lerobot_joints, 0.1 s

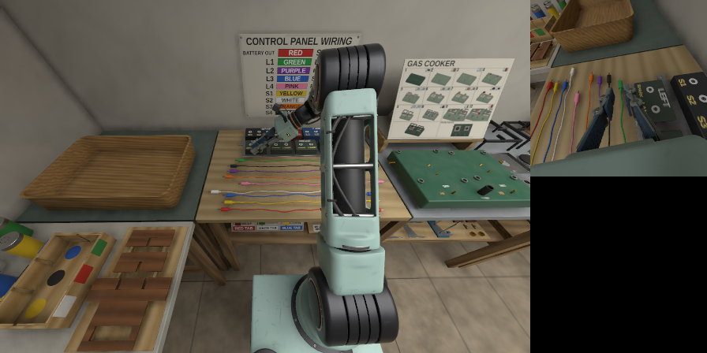R joints -2 43 -11 87 60 77 47, 573 170 80, -5 78 -62, 99 11 5, 21. Torso joints 292. Base. Camera -3 134 564, 65 0 -76, -1 -100 0
{"j1.pos": -2.3, "j2.pos": 42.9, "j3.pos": -10.8, "j4.pos": 87.1, "j5.pos": 60.3, "j6.pos": 76.8, "j7.pos": 46.6, "grip.pos": 15, "t1.pos": 291.9, "forward.pos": 0.0, "left.pos": 0.0, "turn_left.pos": 0.0}

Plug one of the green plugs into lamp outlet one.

{"j1.pos": -1.0, "j2.pos": 44.0, "j3.pos": -9.9, "j4.pos": 90.1, "j5.pos": 64.7, "j6.pos": 74.4, "j7.pos": 46.9, "grip.pos": 16, "t1.pos": 291.9, "forward.pos": 0.0, "left.pos": 0.0, "turn_left.pos": 0.0}
